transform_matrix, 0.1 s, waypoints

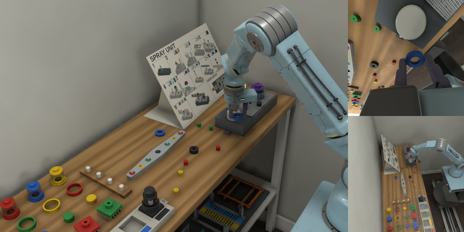R 530 -167 97, 1 0 -100, -72 -69 -1, 36. Base. Camera -19 835 807, 53 -66 -53, -79 -61 -4
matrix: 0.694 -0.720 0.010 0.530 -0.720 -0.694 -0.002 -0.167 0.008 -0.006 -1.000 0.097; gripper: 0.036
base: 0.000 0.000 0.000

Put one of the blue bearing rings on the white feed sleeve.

matrix: 0.695 -0.719 0.010 0.546 -0.719 -0.695 -0.002 -0.217 0.009 -0.006 -1.000 0.141; gripper: 0.027
